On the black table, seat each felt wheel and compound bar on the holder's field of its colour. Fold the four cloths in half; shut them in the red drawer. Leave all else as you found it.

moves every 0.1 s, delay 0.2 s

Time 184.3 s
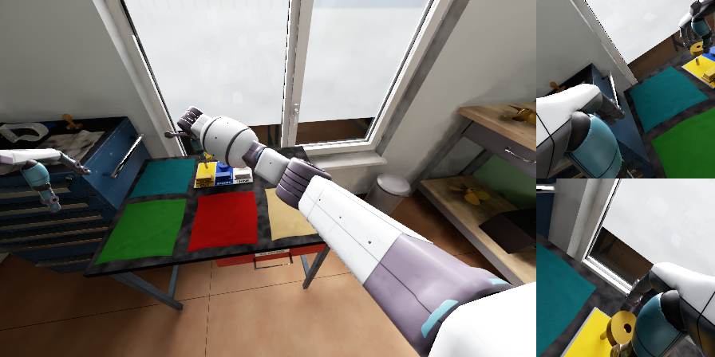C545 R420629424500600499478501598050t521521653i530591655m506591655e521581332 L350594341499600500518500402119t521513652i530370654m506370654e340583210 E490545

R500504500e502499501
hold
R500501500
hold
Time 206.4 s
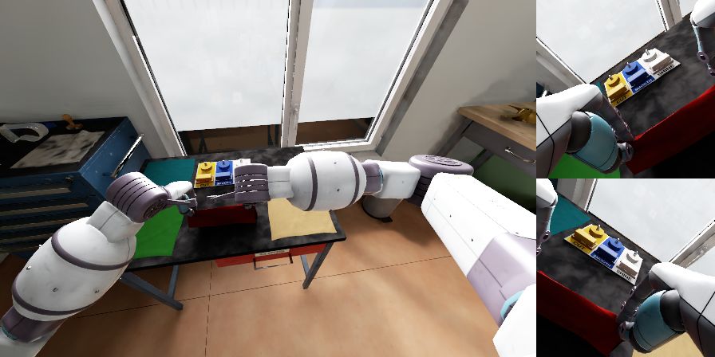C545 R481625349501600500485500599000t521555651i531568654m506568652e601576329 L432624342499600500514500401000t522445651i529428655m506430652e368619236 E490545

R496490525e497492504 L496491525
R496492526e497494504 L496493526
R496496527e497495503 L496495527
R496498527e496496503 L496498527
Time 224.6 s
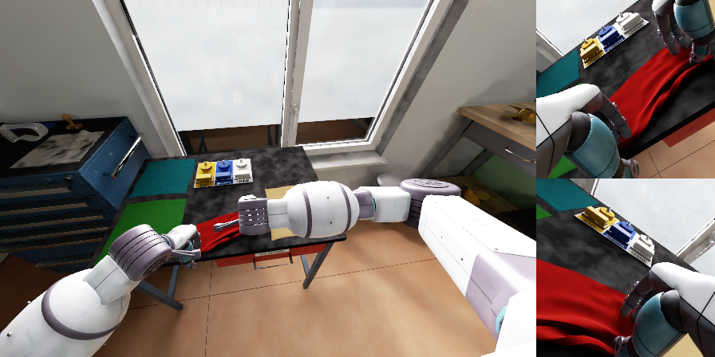C545 R481647343500600502485498599033t522533653i530586655m505587655e601590322 L437646311502599486514486402036t522470653i530415654m506414654e365621210 E490545

Rt499494501 Lm500499501
R500501499
R500500499t499493501m500500501 L500499500i500499500
R500497500t499493501 L500497500
R500492501t500493501 L500492501
R500487503 L500487503
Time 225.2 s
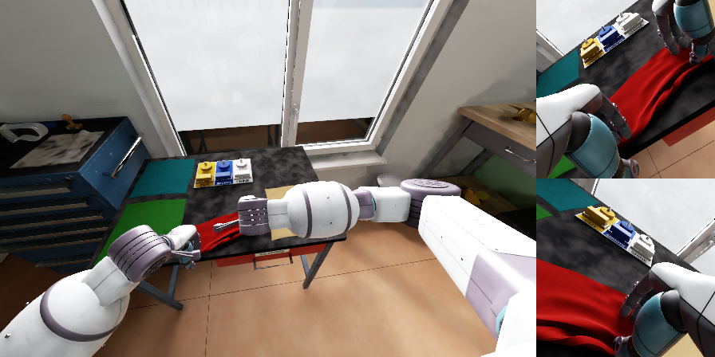C545 R481647343500600502485498599035t521531653i530586655m506586654e601590322 L437645311502599486514486402036t522470653i530414655m506413655e365620210 E490545

R499483506t501501500 L499482506
R498480509t500504500e499488507 L499480510
R498479512t500504499e498486508 L498480513
R498480515t500503499e498487507 L498481515
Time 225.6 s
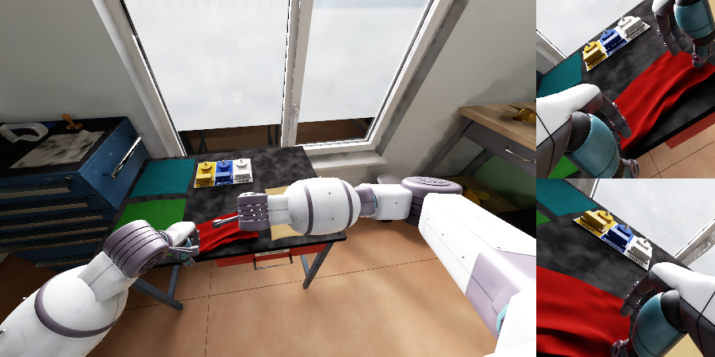C545 R481642344500600502485498599041t521525654i530586655m506586655e601588323 L437641312502599486514486402037t522470653i530414655m506413655e365620213 E490545

R498483516e498489506 L498482516
R497483517e498489506 L498483517
R498485514 L498486515
R498488511 L498489512
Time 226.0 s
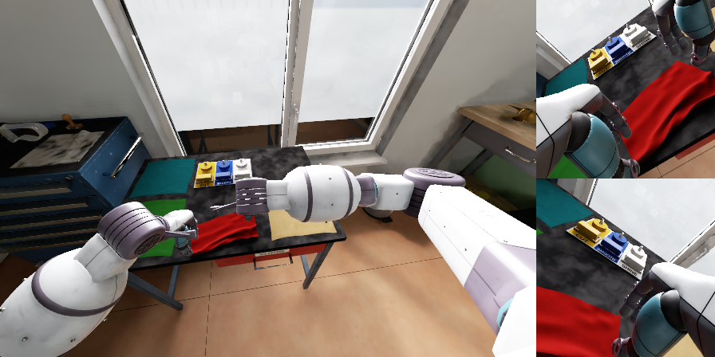C545 R480634350500600502485498599036t521530653i530586655m506586655e600583326 L436633318502599486514486402037t522470653i530414655m506413655e366620222 E490545

R499492508 L499492507
R499495505 L499495504
L500498502
hold
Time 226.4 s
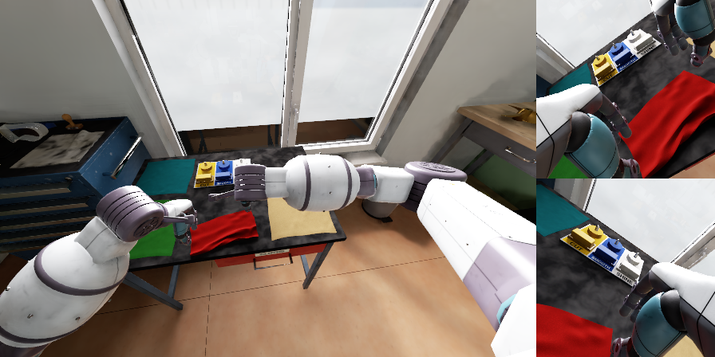C545 R479629354500600502485499599036t522530653i530586655m506586655e600580328 L435628323502599486514486402037t522470653i530414655m506413655e367619228 E490545

L500500500
hold
Rt500499500i500501500m500501500 L500500500t500501500i500499500
R503500501 L503500501
R507501501 L507500503
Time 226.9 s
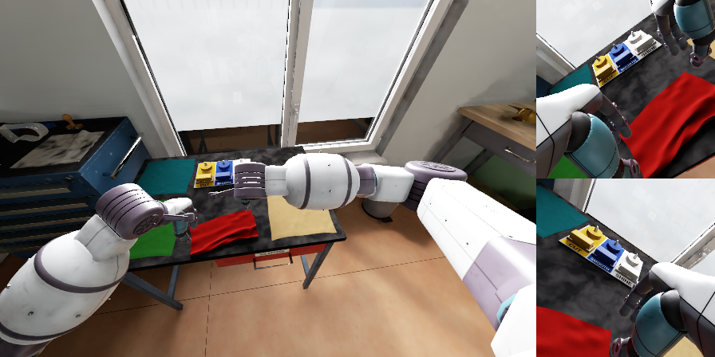C545 R479629355500600502485498599036t522530653i530586655m506586655e599580328 L435627323502599486514486402037t522470653i530414655m506413655e367619229 E490545

R514501502 L513501506501500500500
R522501502 L520502509
R531501504e530491488 L528502513502500500500
R536502504e535489485 L534502516502500501500
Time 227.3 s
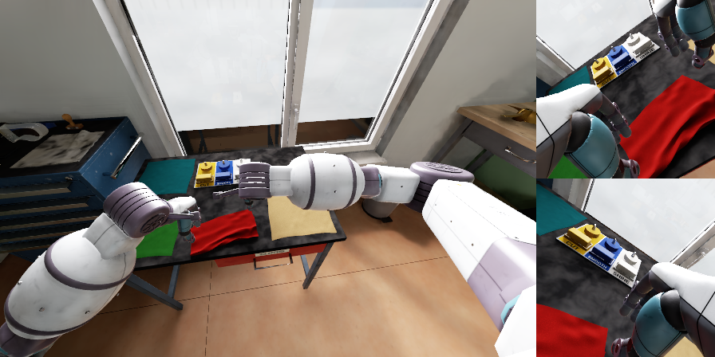C545 R483629356500600502485498599038t521529653i530587655m506587655e602580327 L439628325502599487514487402038t522471653i530413655m506413655e369621231 E490545

R539502505e537489482 L537502517502500501500
R539503504e537490479 L538503517502500501500
R539502504e536489478 L537503517502500500500
R539502504499500500500e535488477 L537503516503500500500
